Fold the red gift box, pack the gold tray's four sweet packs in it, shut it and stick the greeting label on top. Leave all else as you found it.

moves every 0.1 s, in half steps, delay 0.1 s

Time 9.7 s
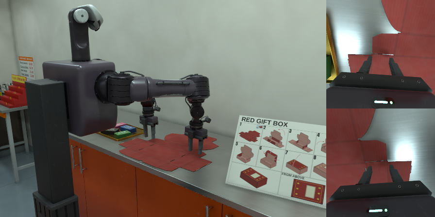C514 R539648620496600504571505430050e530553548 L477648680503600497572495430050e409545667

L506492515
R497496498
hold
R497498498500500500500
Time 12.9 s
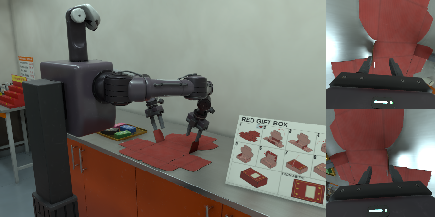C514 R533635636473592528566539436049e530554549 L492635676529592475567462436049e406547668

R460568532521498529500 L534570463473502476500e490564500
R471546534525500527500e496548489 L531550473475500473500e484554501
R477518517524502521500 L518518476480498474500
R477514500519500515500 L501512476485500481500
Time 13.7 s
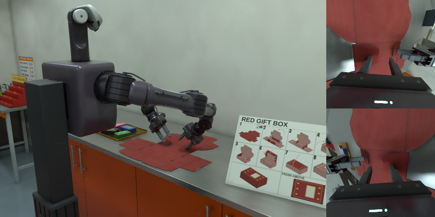C514 R522648646450571549551570451050e528570546 L502648665551571452551430451050e402564668

R500502500497500498500 L500504500500500503500
R504490495484500485500 L495492504513500515500
R513476487471500469500 L486478512529500531500
R522466474462500461500 L474466520539502538500
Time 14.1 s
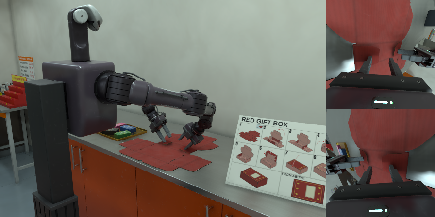C514 R523648646452575545554566448050e528568547 L502648666547575454555434449050e403562668

R531470463458500457500 L459470524541502545500
R535490469457498461500 L439492503533502549500e558446477
R537508478458498470500 L424516481523504548500
R534516486463498476500 L424528474516504545500
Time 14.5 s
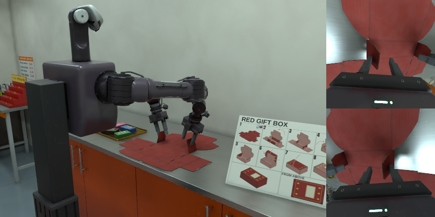C514 R529643640477595519569530434050e525556557 L494643669520595477569470434050e411548666

R531516486466498479500e400502609 L430526476512502543500
R523508490474498482500e398510595 L445518480510502533500
R510492497e437512552 L473506486506502515500
R498490496 L491500493
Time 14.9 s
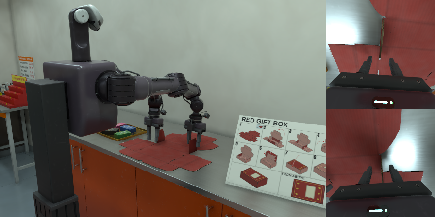C514 R537647638492600494572502431050e508555578 L479649665490599486572498431050e419547662

hold
hold
hold
R496500492500500500460
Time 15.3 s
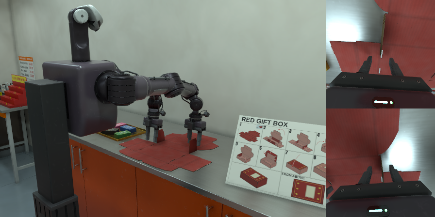C514 R537646639493600494572500431050e506555579 L479649664488599488572500431050e420547662

R495498491501500498460
R495498491501500498460
hold
hold
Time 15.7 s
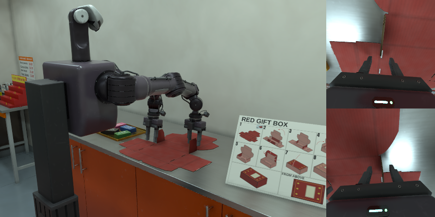C514 R537646639494600494572500431050e507555578 L478649664488599488572500431050e420547662

R495498494500500500465
hold
R495498491
hold
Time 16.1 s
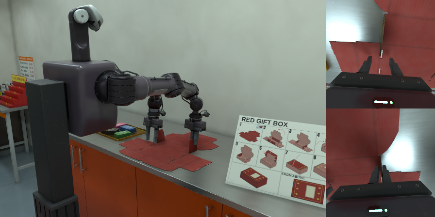C514 R537646639494600494572500431008e506555579 L479649664488599488572500431050e420547662

R495498491
R494500488
R490508480502502494500
R491498483510500487500e565496439
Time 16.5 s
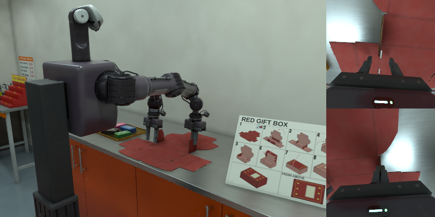C514 R537646639494600494572500431002e507555578 L479649664488599488572500431050e420547662

R493492489519498482500e573502425
R492490491526500480500e568510413
R490490487530500475500e559518411
R485490486531500471500e546530412
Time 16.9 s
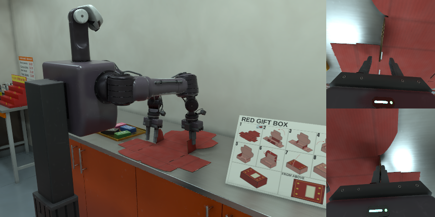C514 R535644636506600506572499431002e523554562 L479649664488599488572500431050e420547662

R481492482538500464500e537544407
R479492478546498457500e529546401
R476494476548498454500e522534410
R474500475546500457500e511522430
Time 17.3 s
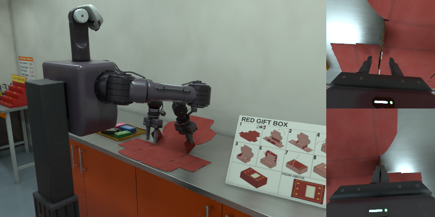C514 R532641633532589533572500431002e532561541 L479649664488599488572500431050e420547661

R474504478541500464500e506504454
R478510480533500470500
R482512484524500476500
R491512485513500487500
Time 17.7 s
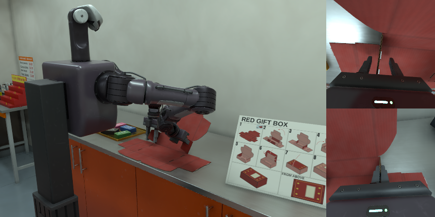C514 R527640629555561557572501431002e534561530 L479649664488599488572500431050e420547661

hold
R499510494497500500500
hold
hold
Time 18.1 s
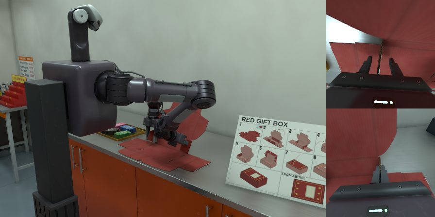C514 R526640628559553561572501430002e534557533 L478649664488599488572500431050e420547661

L498498499500500500460
L498498499500500500460
L498498499500500500460
hold
L498498499500500500460
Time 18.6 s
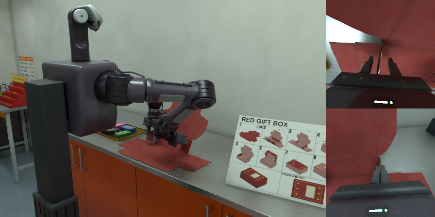C514 R526640628559553561572500430002e534557533 L478649664488599487572500431036e420547661

L498498499500500500471
hold
hold
hold
hold
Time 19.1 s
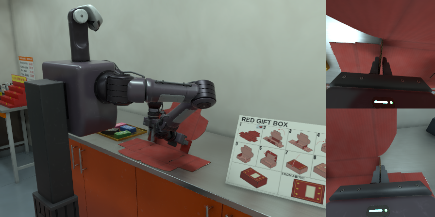C514 R526640628559553561572500430002e534557533 L479649664488599487572500431010e420547661

hold
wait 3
R498510496497498500540
R498510496497500500540
R498510496499500502540
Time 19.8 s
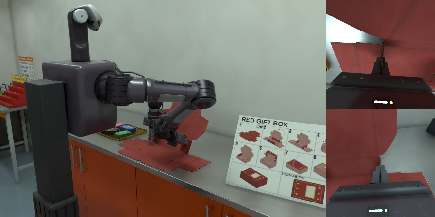C514 R526640628559553561572500431002e534557533 L478649664488599488572500431002e420547661

R499510494499498502540
R501500498500500500540
R497500498498500499531
hold
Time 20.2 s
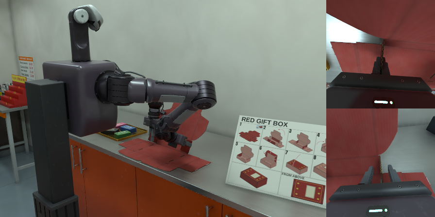C514 R527642627558554560572500430042e534557533 L479649664487598487572500431002e421547661

R497498500500500500500
hold
hold
R485488486498498499500
